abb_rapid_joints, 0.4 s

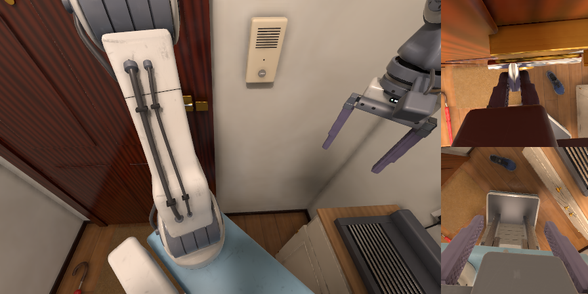R joints -35 3 95 0 83 35, 562 14 1357, 0 0 -100, 0 -100 0, 80. L joints 62 12 111 9 38 -23, 510 567 1234, 24 24 -94, 71 -70 0, 13. Torso joints 874. Camera 220 53 1618, 51 46 -73, 67 -74 0
T_ROB_R: MoveAbsJ [-35.2,2.7,94.7,0.0,82.5,35.2], vmax, fine, tool0;
T_ROB_R: g_MoveTo 80.0;
T_ROB_L: MoveAbsJ [62.0,11.8,111.1,9.1,38.3,-22.7], vmax, fine, tool0;
T_ROB_L: g_MoveTo 13.1;
Set_torso [874.3];

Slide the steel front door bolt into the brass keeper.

T_ROB_L: MoveAbsJ [58.8,11.0,112.2,7.5,37.6,-18.4], vmax, fine, tool0;
T_ROB_L: g_MoveTo 0.2;
